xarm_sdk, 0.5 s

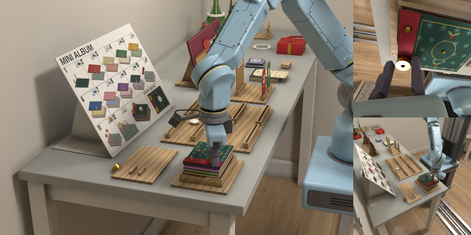R 379 361 69, 0 1 -100, 38 -93 -1, 33. Camera 28 1584 683, 32 -87 -38, -94 -33 -2
arm.set_servo_cartesian([379.0, 361.4, 69.2, -179.6, 0.0, 22.2])
arm.set_gripper_position(395)

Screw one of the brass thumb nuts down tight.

arm.set_servo_cartesian([380.1, 362.3, 68.6, -179.6, 0.0, 27.4])
arm.set_gripper_position(230)
